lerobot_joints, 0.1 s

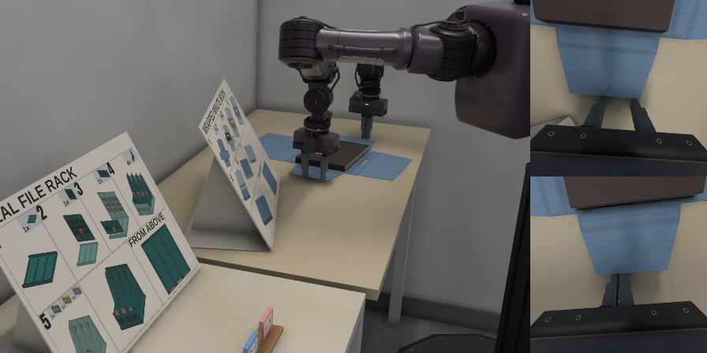R joints 90 -3 -128 38 -65 29 17, 633 -83 15, 0 -1 -100, 87 49 0, 2. L joints 96 58 -117 109 -69 -4 79, 425 280 15, -1 1 -100, -87 -50 0, 40. Torso joints 649. Base. Camera -880 1313 650, 77 -52 -36, -55 -84 3
{"right_j1.pos": 90.3, "right_j2.pos": -2.8, "right_j3.pos": -127.9, "right_j4.pos": 37.6, "right_j5.pos": -64.8, "right_j6.pos": 28.8, "right_j7.pos": 17.5, "right_grip.pos": 2, "left_j1.pos": 95.9, "left_j2.pos": 58.3, "left_j3.pos": -116.9, "left_j4.pos": 108.7, "left_j5.pos": -68.8, "left_j6.pos": -4.2, "left_j7.pos": 78.7, "left_grip.pos": 36, "t1.pos": 649.0, "forward.pos": 0.0, "left.pos": 0.0, "turn_left.pos": 0.0}

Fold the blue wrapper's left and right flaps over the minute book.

{"right_j1.pos": 92.4, "right_j2.pos": -1.6, "right_j3.pos": -126.1, "right_j4.pos": 40.8, "right_j5.pos": -66.1, "right_j6.pos": 28.2, "right_j7.pos": 18.1, "right_grip.pos": 5, "left_j1.pos": 97.4, "left_j2.pos": 58.5, "left_j3.pos": -115.6, "left_j4.pos": 109.8, "left_j5.pos": -70.5, "left_j6.pos": -3.0, "left_j7.pos": 79.6, "left_grip.pos": 36, "t1.pos": 649.2, "forward.pos": 0.0, "left.pos": 0.0, "turn_left.pos": 0.0}
